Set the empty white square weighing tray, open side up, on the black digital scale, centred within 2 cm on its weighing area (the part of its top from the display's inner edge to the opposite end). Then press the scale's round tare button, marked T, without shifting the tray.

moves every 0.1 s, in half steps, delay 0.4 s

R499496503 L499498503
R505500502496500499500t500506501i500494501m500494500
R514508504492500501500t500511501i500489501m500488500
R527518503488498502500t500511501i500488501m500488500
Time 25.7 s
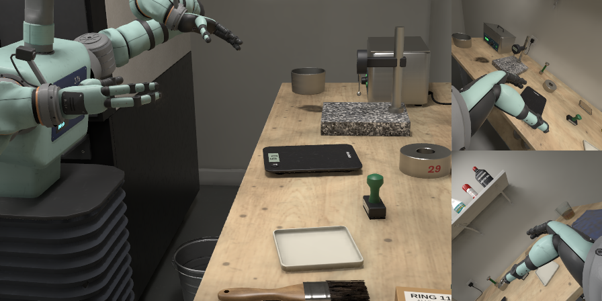C519 R463556490575496566566500425081t513490603i518589604m503590605e369616476 L496561614556544429431476431080t513510603i518411604m503411605e470553697

R540526505479498501500t500512500i500489500m500488500
R549532506471496502500t500511500i500489500m500488500
R551536505467496503500t500512500i500489500m500488500
R551534505465496504500t500513500i500489500m500488500 L496496501
R549532506463496504500t500511500i500489500m500488500e536498494
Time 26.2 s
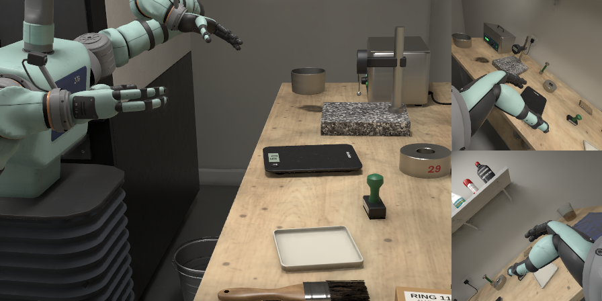C519 R468559490574502567567495426065t513500605i518577606m503578605e372617476 L496561614556544430431476431080t513510603i518411604m503411605e470553697

R546532505463498504500t500509500i500494500m500495500
R544532506463498504500t500503500i500495500m500495500
R541532507463496504500i500498500m500499500
R538532506463496504500t501506498i500493498m500496499
R538532506463496504500t500502500i500499500m500499500
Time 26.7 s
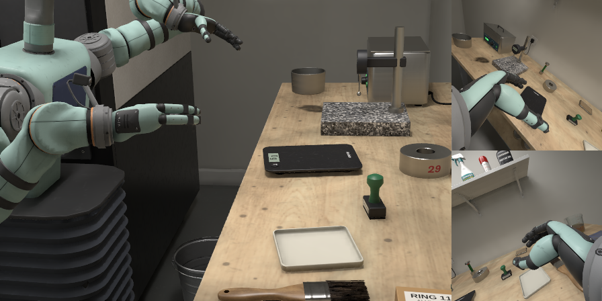C519 R484572491571528565571471435029t513518605i518560606m503560605e382617475 L496561614556544430431476431080t513510603i518411604m503411605e470553697

R538532506465496502500
R536532506465496502500
R534534507463496504500i500501500e530500502
R534536507463496504500e531502504
R534538507463496504500
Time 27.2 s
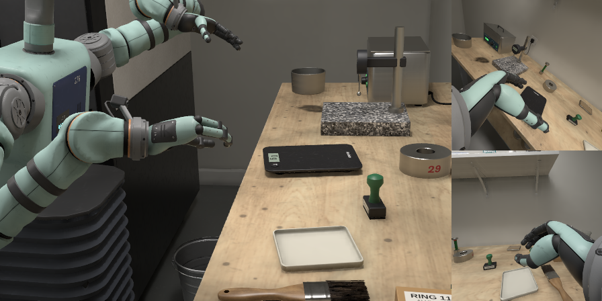C519 R495582492567550555574455450022t513522604i518556605m504557605e388615473 L496561614556544430431476431080t513510603i518411604m503411605e470553697

R532540506463498503500
R532542506465498502500
R531546508465496504500
R529552509463496504500
R525556506465496504500
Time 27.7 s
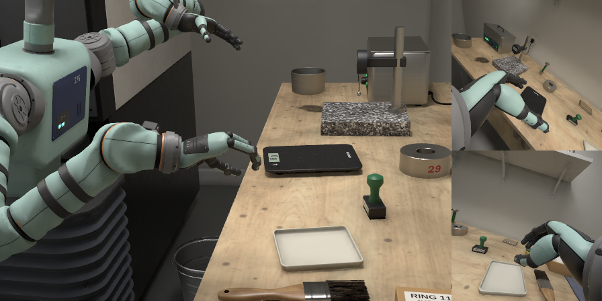C519 R506595493564569534577442474024t513521605i518557605m503558605e397614474 L496561614556544430431476431080t513510603i518411604m503411605e470553697

R521558505467496503500
R515554505473496501500
R510550505479498501500
R505540502486500503500
R501528502494500502500
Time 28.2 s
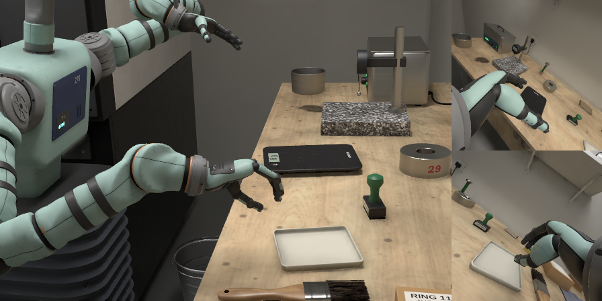C519 R514611494560579511580439497024t513521605i518557605m503558605e402617477 L496561614556544430431476431080t513510603i518411604m503411605e470553697

R498514501
R496504501
hold
R499496503
hold
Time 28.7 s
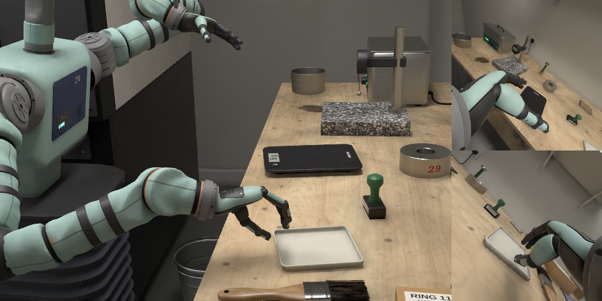C519 R516621494559580503580441505024t513521605i518557605m503558605e402620479 L496561614556544429431476431080t513510603i518411604m503411605e470553697

R500502500499500503500
R504510499499500509500
R504516499500500511500
R502520499500500511500t500501500m500499500
R498518501t500503500i500497500m500497500
R498514501499500503500t501509498i500495499m500497499
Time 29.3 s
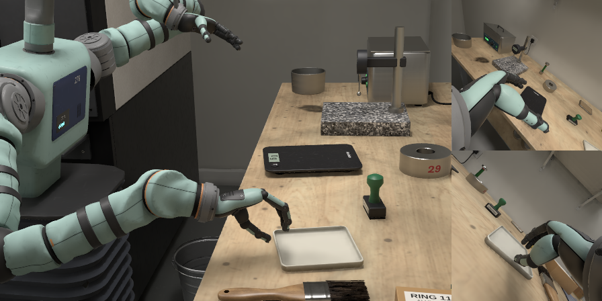C519 R516622494559581503581441505024t513521605i518557605m503558605e402621479 L496561614556544429431476431080t513510603i518411604m503411605e470553697

R498512501t500503500i500498500m500497500
R498510501t500505499i500497499m500498499
R498510501t501513496i500491497m500495498
R501512502t502522491i499483494m500491497
R501510502t502519491i499485494m500492497
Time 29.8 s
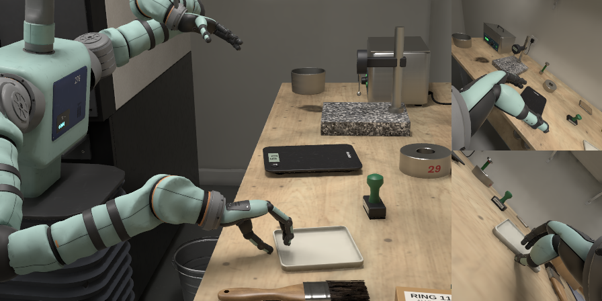C519 R517628494553585503585447505019t513524604i518555605m504555605e404620479 L496561614556544429431476431080t513510603i518411604m503411605e470553697

Rt501510496i499490497m500495499
Rt500501500i500495499m500498500
Ri500493498
Rt501509496i500487495m501494498
Rt502514492i499483492m501492496
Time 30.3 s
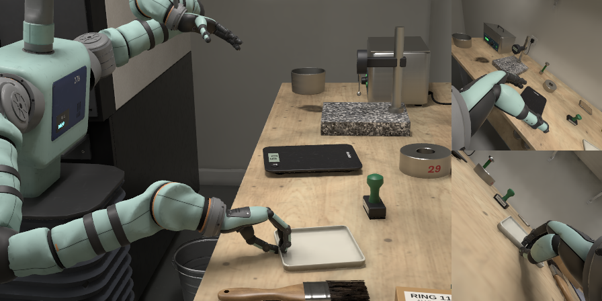C519 R517631494552585503585447505000t514539600i517549604m503550604e403621480 L496561614556544429431476431080t513510603i518411604m503411605e470553697

Rt502516492i499482492m501490496
hold
hold
hold
R498492501
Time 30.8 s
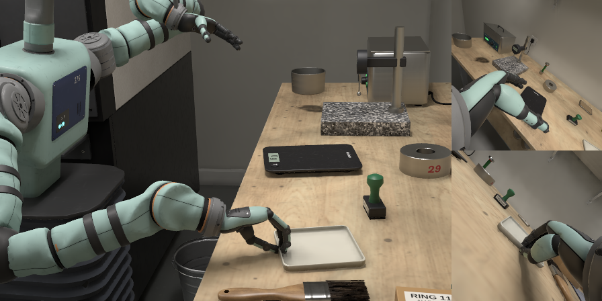C519 R517631494553585503585447505000t513539600i515548604m504550604e403621480 L496561614556544429431476431080t513510603i518411604m503411605e470553697

R498482501501500497500
R499464503501500491500
R497452503500500487500
R496454501500500489500
R496462501499500492500
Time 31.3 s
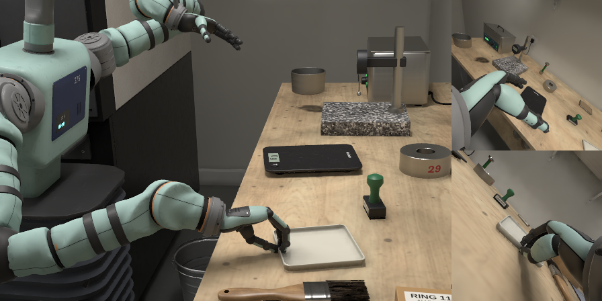C519 R517630494553585503585447505000t514539601i520547604m505549605e403621479 L496561614556544429431476431080t513510603i518411604m503411605e470553697

R496478501
R498492501t503516492m499490495
hold
hold
hold
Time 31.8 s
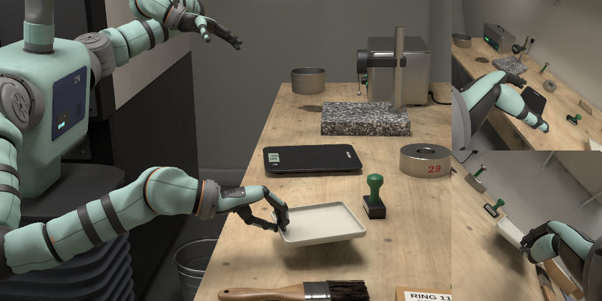C519 R517620494560580503580440505000t514539601i520547604m505549605e403620478 L496561614556544429431476431080t513510603i518411604m503411605e470553697

hold
R497494503
R497492503
R497494503e503506503
Re504506505
hold
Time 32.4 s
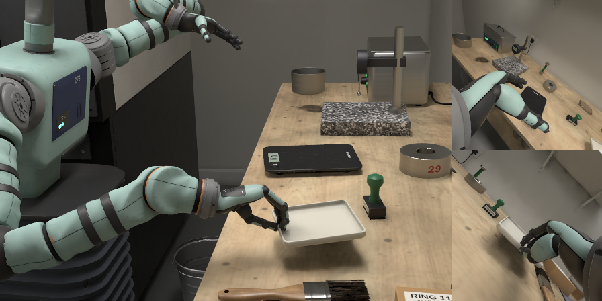C519 R517620494560580503580440505000t514538601i520547604m503548605e403619478 L496561614556544429431476431080t513510603i518411604m503411605e470553697

hold
R500494511
R501490521
R502490535
R504488547
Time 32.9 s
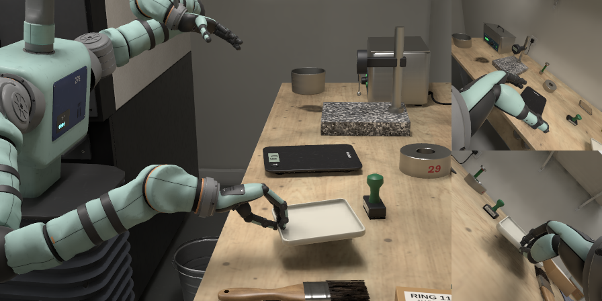C519 R517620494560580503580440505000t514538601i520547604m503548605e403620479 L496561614556544429431476431080t513510603i518411604m503411605e470553697

R506486564t503516492i497483491m501490494
R508486578500502500500
R510484590501502502500
R511484598501502502500
R511486604m500494497
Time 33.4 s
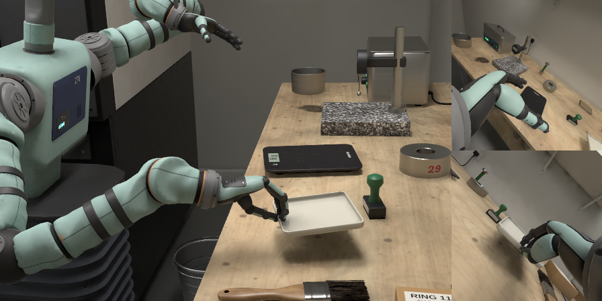C519 R517618501560580503580440505000t514538601i520547604m503548604e406623482 L496561614556544430431476431080t513510603i518411604m503411605e470553697

R512486606501502502500
R511486604
R511488604500502500500t501518491i502481491m501494497
R511492604500504500500
R512492606501502502500
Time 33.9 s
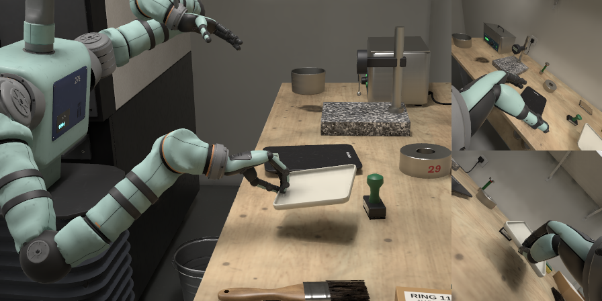C519 R520615526559581502581441503000t515537601i515547604m504545602e419631496 L496561614556544430432476431080t513510603i518411604m503411605e470553697

R512494606501502502500
R511496604501502502500e543486563
R511498604501502502500t499518491e549468538
R510502600e552458526
R509504592500502500500e550452521
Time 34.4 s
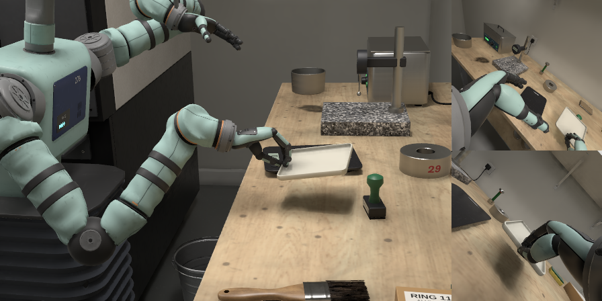C519 R525613559557582501582443501000t516537602i516547604m504545603e435635523 L496561615556544430432476431080t513510603i518411604m503411605e470553697

R508508584e548450521
R507512574e537460525
R507516561503500501500e523476534
R505522549e510490535
R503526537
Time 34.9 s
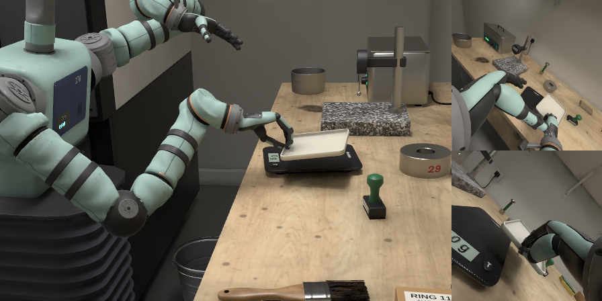C519 R528614584556583499583444499000t515537602i516547604m504545603e446626531 L496561615556544430432476431080t513510603i518411604m503411605e470553697

R500526523
R498524511
R498518505
R497512499t499514494i500485493m500496498
Rt500505498i500495498m500498499
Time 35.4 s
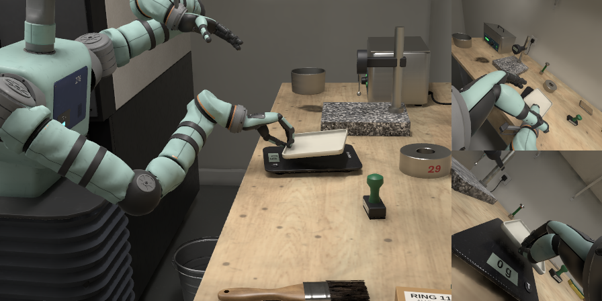C519 R530621601555583499583445498000t515537602i516547604m504545603e451621540 L496561615556544429431476431080t513510603i518411604m503411605e470553697

R497496499t500499500i501500500m500501500
R497492499t501499500i502501500m500501500
R497490499t500498500i501501500m500502500
R497488499t500498500i500502500m500502500
R497484499t499493500i500506500m500506500
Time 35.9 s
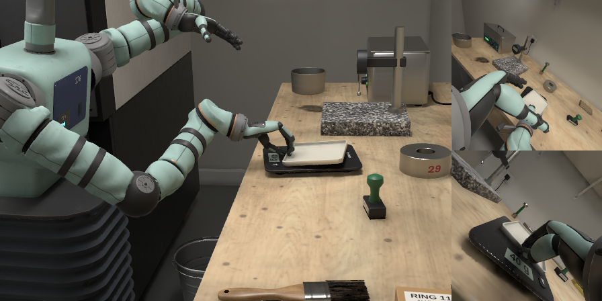C519 R530626603555583499583445498000t514537602i515548605m504546604e450622541 L496561615556544429431476431080t513510603i518411604m503411605e470553697

R497478497t499485502i500512500m500512501
R499476496t499484502i501511500m500512501
R499476498t499488502m500509501
R497476499t499493501e509488501
R497482499m500502500
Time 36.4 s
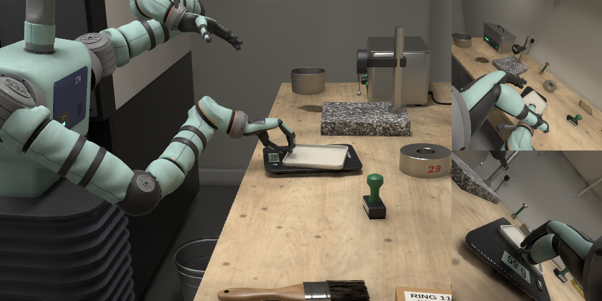C519 R530624603555583499583445498005t515533602i516551605m504549604e450622541 L496561615556544429431476431080t513510603i518411604m503411605e470553697

hold
hold
hold
hold
hold
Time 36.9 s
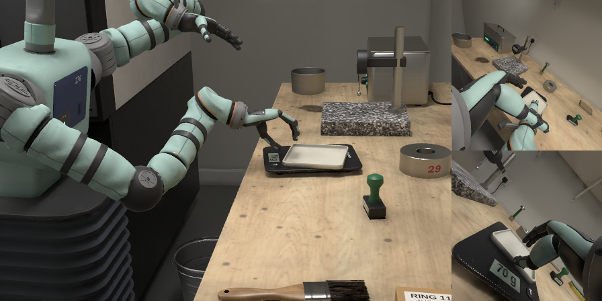C519 R530618603555583499583445498033t513517605i517562605m504562605e452620542 L496561615556544429431476431080t513510603i518411604m503411605e470553697

R497498497
R496498495
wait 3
R497490497
R495482491499500498500
R490480478498500494500
R485482465499500492500
